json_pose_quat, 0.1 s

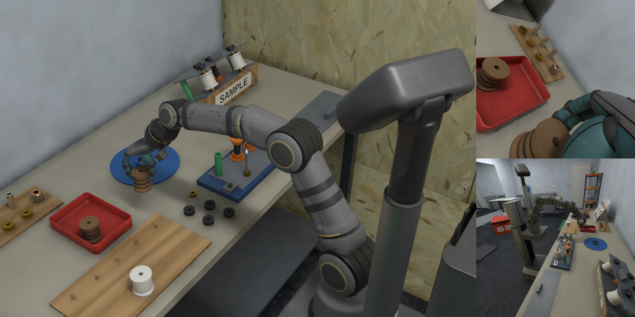R 620 10 128, 0 0 -100, 95 30 0, 36, tips 13 14 104, 20 63 105, 5 62 105. Base. Camera -225 753 1012, 47 -64 -61, -81 -58 -2
{"arm": {"position": [0.620, 0.010, 0.128], "rotation": [0.003, -0.591, -0.806, 0.000], "gripper": 0.036, "thumb": [0.013, 0.014, 0.104], "index": [0.020, 0.063, 0.105], "middle": [0.005, 0.062, 0.105]}, "base": [0.000, 0.000, 0.000]}

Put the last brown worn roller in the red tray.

{"arm": {"position": [0.656, 0.078, 0.107], "rotation": [-0.001, -0.577, -0.817, -0.003], "gripper": 0.021, "thumb": [0.014, 0.028, 0.102], "index": [0.019, 0.056, 0.104], "middle": [0.005, 0.055, 0.103]}}
